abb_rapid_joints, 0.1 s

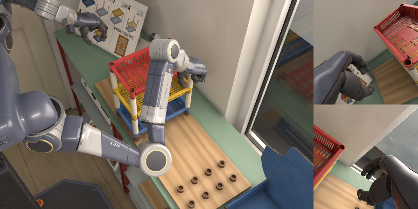R joints 36 70 -50 93 42 -99 35, 572 -208 370, 1 1 -100, 100 -6 1, 32, tips 15 23 124, 24 70 125, 6 70 125, -10 40 66, -21 39 60. L joints 58 94 -72 132 62 -86 70, 416 162 371, 14 0 -99, -99 6 -14, 32, tips 15 -23 124, 23 -71 126, 7 -71 125, -10 -40 66, -21 -39 60. Torso joints 677. Base. Camera 37 -785 1215, 36 51 -78, 82 -57 0
T_ROB_R: MoveAbsJ [36.0,70.3,-50.1,93.3,41.7,-99.0,34.6], vmax, fine, tool0;
T_ROB_R: g_MoveTo 32.0;
T_ROB_R: Set_thumb [14.8,22.9,124.0];
T_ROB_R: Set_index [23.9,70.0,125.4];
T_ROB_R: Set_middle [6.3,70.0,124.9];
T_ROB_R: Set_ring [-9.7,40.3,66.0];
T_ROB_R: Set_little [-21.3,38.7,59.5];
T_ROB_L: MoveAbsJ [58.5,93.8,-72.1,132.4,62.3,-85.5,69.8], vmax, fine, tool0;
T_ROB_L: g_MoveTo 32.1;
T_ROB_L: Set_thumb [14.7,-23.5,124.1];
T_ROB_L: Set_index [23.4,-70.6,125.5];
T_ROB_L: Set_middle [6.8,-70.6,125.2];
T_ROB_L: Set_ring [-9.9,-40.1,66.0];
T_ROB_L: Set_little [-21.3,-38.6,60.0];
Set_torso [676.9];
Set_base [0.0,0.0,0.0];

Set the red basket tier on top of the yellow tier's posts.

T_ROB_R: MoveAbsJ [35.9,70.5,-50.1,93.1,41.8,-99.1,34.5], vmax, fine, tool0;
T_ROB_R: Set_thumb [14.7,22.6,124.2];
T_ROB_R: Set_index [23.8,70.0,125.2];
T_ROB_R: Set_middle [6.3,70.0,124.8];
T_ROB_R: Set_ring [-9.7,40.3,65.9];
T_ROB_R: Set_little [-21.1,38.7,59.6];
T_ROB_L: MoveAbsJ [58.4,93.9,-72.3,132.4,62.2,-85.6,70.0], vmax, fine, tool0;
T_ROB_L: Set_thumb [14.7,-23.6,124.2];
T_ROB_L: Set_index [23.3,-70.8,125.6];
T_ROB_L: Set_middle [6.8,-70.9,125.4];
T_ROB_L: Set_ring [-9.9,-40.1,65.9];
T_ROB_L: Set_little [-21.1,-38.6,60.0];
Set_base [0.0,-0.1,0.0];
